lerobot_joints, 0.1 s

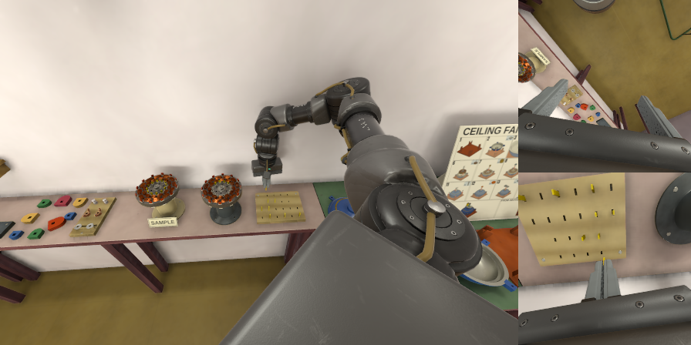R joints 93 60 -117 93 -66 1 157, 481 -489 94, 0 0 -100, 58 82 0, 2. L joints 138 11 -138 67 -82 56 130, 583 246 498, 0 0 -100, 0 100 0, 110. Torso joints 791. Base. Head -46 43. Camera 108 -60 692, 51 -53 -68, -72 -69 0
{"right_j1.pos": 93.4, "right_j2.pos": 60.1, "right_j3.pos": -116.9, "right_j4.pos": 92.6, "right_j5.pos": -65.7, "right_j6.pos": 0.6, "right_j7.pos": 157.5, "right_grip.pos": 1, "left_j1.pos": 138.5, "left_j2.pos": 10.5, "left_j3.pos": -137.6, "left_j4.pos": 67.2, "left_j5.pos": -81.7, "left_j6.pos": 56.4, "left_j7.pos": 129.8, "left_grip.pos": 100, "t1.pos": 790.9, "forward.pos": 0.0, "left.pos": 0.0, "turn_left.pos": 0.0, "pan.pos": -46.1, "tilt.pos": 43.1}

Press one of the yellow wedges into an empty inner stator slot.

{"right_j1.pos": 97.0, "right_j2.pos": 59.7, "right_j3.pos": -116.7, "right_j4.pos": 95.1, "right_j5.pos": -69.4, "right_j6.pos": 1.7, "right_j7.pos": 150.2, "right_grip.pos": 0, "left_j1.pos": 138.5, "left_j2.pos": 10.6, "left_j3.pos": -137.6, "left_j4.pos": 67.2, "left_j5.pos": -81.6, "left_j6.pos": 56.3, "left_j7.pos": 129.8, "left_grip.pos": 100, "t1.pos": 790.8, "forward.pos": 0.2, "left.pos": 0.0, "turn_left.pos": 0.0, "pan.pos": -46.0, "tilt.pos": 43.1}
